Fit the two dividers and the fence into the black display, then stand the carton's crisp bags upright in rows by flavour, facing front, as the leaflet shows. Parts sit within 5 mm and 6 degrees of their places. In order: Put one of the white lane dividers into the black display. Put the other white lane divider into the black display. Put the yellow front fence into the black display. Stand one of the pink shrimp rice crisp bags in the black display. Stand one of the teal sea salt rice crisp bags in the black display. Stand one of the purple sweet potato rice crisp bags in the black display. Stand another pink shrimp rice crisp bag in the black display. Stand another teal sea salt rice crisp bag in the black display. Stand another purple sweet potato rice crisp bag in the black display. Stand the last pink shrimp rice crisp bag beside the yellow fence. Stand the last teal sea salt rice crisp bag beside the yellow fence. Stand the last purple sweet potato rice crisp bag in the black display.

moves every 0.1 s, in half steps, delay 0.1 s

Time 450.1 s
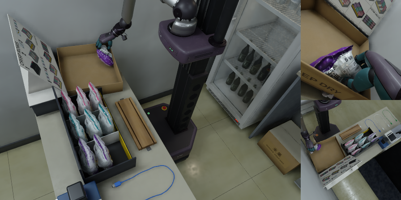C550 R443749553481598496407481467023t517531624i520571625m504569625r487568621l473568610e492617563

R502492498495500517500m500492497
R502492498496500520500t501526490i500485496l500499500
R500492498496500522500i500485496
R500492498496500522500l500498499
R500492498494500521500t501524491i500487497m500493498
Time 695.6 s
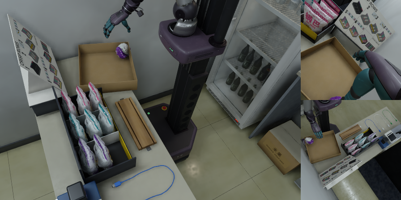C550 R470697529497600506411500454096t515480619i521614620m504615621r488614617l472612597e518563525

hold
hold
hold
hold
hold
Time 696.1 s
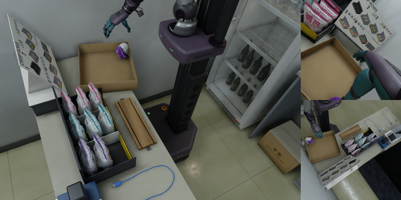C550 R470697529497600506411500454096t515480619i521614620m504615621r488614617l472612597e518563525

hold
hold
hold
hold
hold
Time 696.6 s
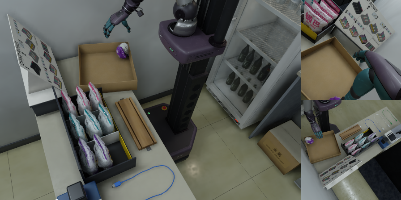C550 R470697529497600506411500454096t515480619i521614620m504615621r488614617l472612597e518563525

hold
hold
hold
R511530506500508500500
R519564516500516500500m500501499r500501499l500501499
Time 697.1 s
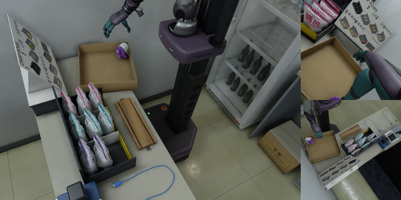C550 R470697529497600506411500454096t515480619i521614620m504615621r488614617l472612597e518563525

R530600524500524500500
R535618531500530500500
R546624535502530500500
R558620537502528500500t500499499i500501499
R578604539502520500500
